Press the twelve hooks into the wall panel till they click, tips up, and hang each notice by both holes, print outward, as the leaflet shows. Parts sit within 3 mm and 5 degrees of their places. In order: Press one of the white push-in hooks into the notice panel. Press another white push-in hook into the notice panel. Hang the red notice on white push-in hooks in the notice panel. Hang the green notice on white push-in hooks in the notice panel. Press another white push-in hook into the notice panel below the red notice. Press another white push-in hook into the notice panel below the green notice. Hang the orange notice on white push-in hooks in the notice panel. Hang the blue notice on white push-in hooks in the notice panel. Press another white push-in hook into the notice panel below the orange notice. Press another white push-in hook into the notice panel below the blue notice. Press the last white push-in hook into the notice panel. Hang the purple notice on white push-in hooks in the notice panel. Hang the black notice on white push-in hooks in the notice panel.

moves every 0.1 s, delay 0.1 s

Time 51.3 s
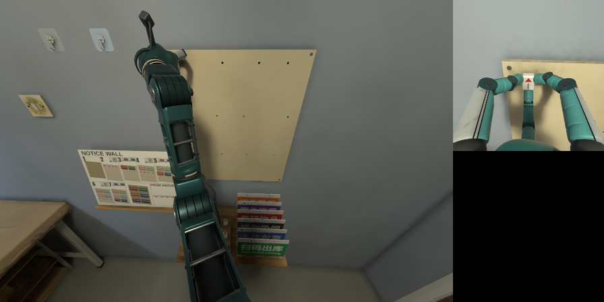C533 R461507387503497600588548499020t500481652i516509651m484509652e483579310 E586533

Rt500531481i465480471m536479470
hold
R501500508
R500500501500500499500
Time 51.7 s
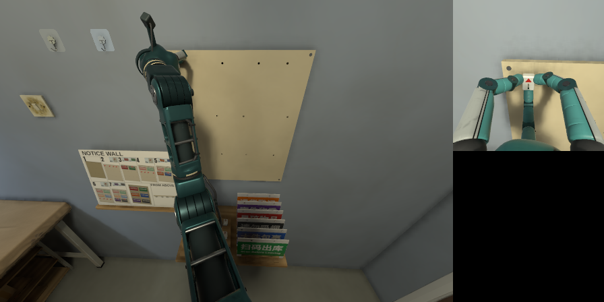C533 R461507388503497600588548499020t500482652i516509651m484509651e484579310 E586533

R500500497
R500500494
hold
R500499494
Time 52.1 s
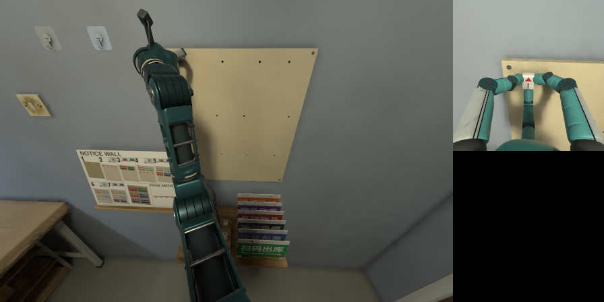C533 R461507385503497600588547499020t500481652i516509651m485509651e483580308 E586533

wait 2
R499499494t500517492i480488488m520489488
Rt500499500i499500500m501500500
Ri501500500m499500500
Rt500499499i501500499m499501499
R499499496t500499499i501500499m499501499
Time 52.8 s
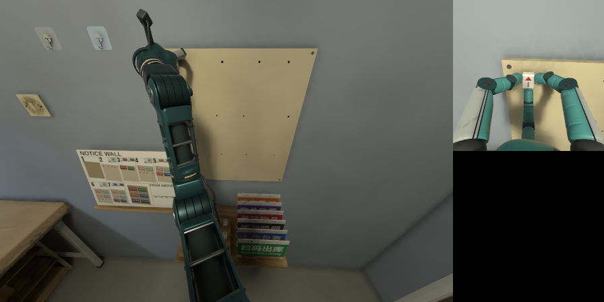C533 R461507384503497600588547499024t500479652i518510652m483510652e483580308 E586533

Rt500498499i501501499m498501499
Rt500495500i505503500m495503500
R501500500t500495501m495503501
Ri504502501
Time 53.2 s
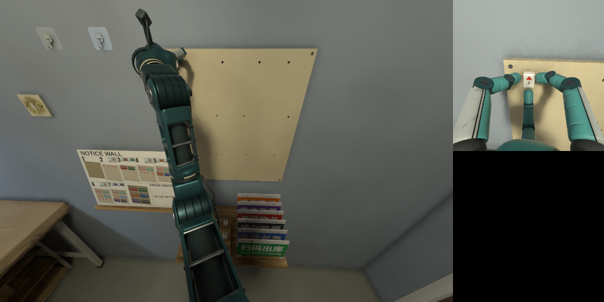C533 R461507384503497600588547499031t500476652i521512652m480512651e483580308 E586533

Rm498501501
R500500492t500499500
R499500478
R499510472498500500500
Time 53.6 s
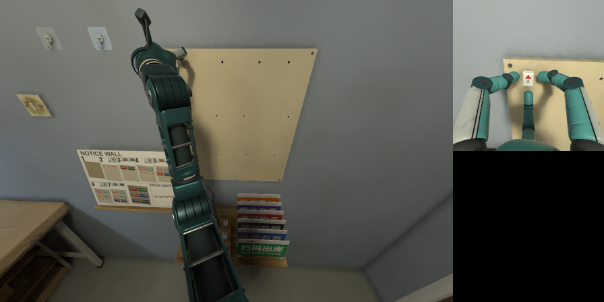C533 R461507381503497600588547499037t500473652i523514652m477513652e482580308 E586533

R500527477493500501500
R500542489488500501500
R499550502486499501500
R497553509485499501500
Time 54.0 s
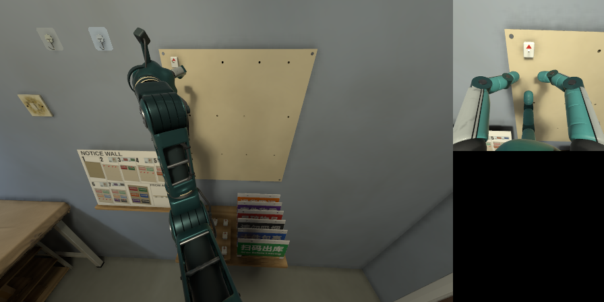C533 R461520374502509600588548494037t500473652i523514652m477513652e480588306 E586533

R497553511484499501500
R496552509483499501500
R497553506483499501500
R497553503484499501500
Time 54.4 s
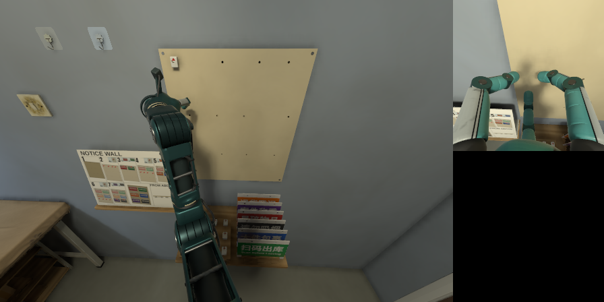C533 R459545378500532595587546484037t500473652i523514652m477513652e482596304 E586533

R498553501484499500500
R498553498484500500500
R499553495484500501500
R499553493483500501500
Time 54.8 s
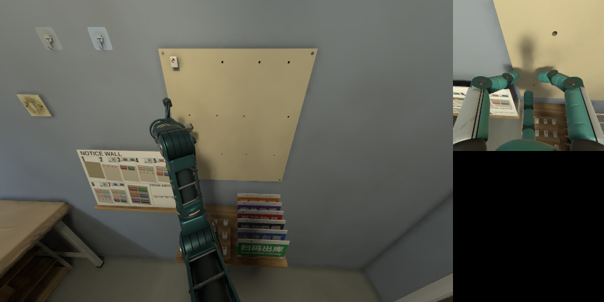C533 R458569377499554584587542474037t500473652i523514652m477513652e484605301 E586533

R500553491483500500500
R500553489484500500500
R500552488484500500500
R501551487484500500500
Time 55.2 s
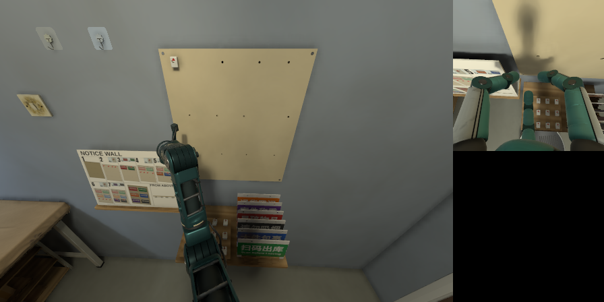C533 R458593373499573568587534465037t500473652i523514652m477513652e487613298 E586533

R501551486483501500500
R500551485483501501500
R500551484484501501500
R501551483484501500500
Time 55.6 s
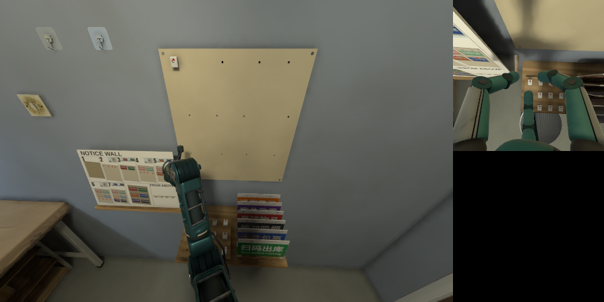C533 R459616366499588548587525456037t500473652i523514652m477513652e489621293 E586533

R501551482484500500500
R501551482484500500500
R501551482484501500500
R501551482485501500500
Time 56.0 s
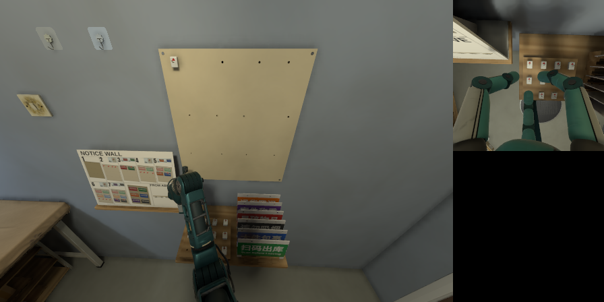C533 R459636358500596528586515452037t500473652i523514652m477513652e493628288 E586533

R501551482485501500500
R501549484487501500500
R501547486490501500500
R500540490493501500500
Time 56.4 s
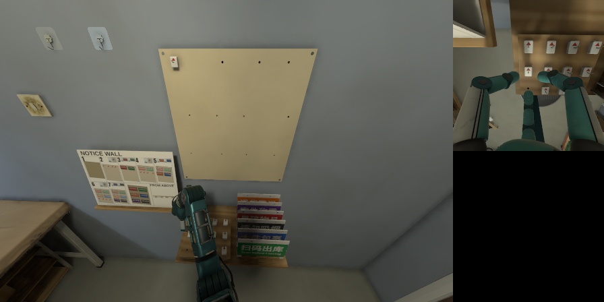C533 R459659350501600506586503448037t500473652i523514652m477513652e495634283 E586533

R500531495
R501520498
R501509499
hold
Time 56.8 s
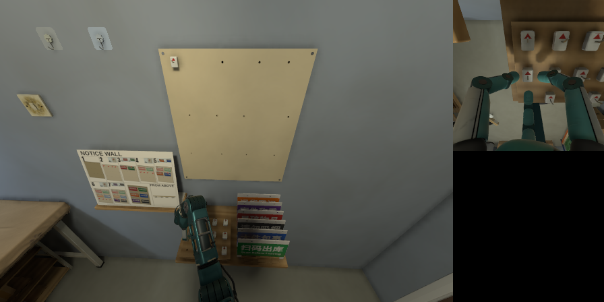C533 R460673347501600500585499447037t500473652i523514652m477513652e497637280 E586533

hold
R499505502500500501500
R499511503
R500512502
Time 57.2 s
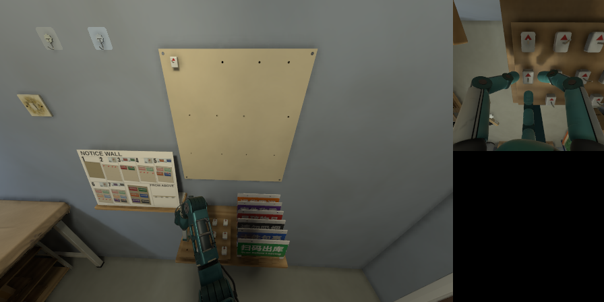C533 R459675348500600500585500447037t500473652i523514652m477513652e497637279 E586533

R500509500
R500505500
R500503500
hold
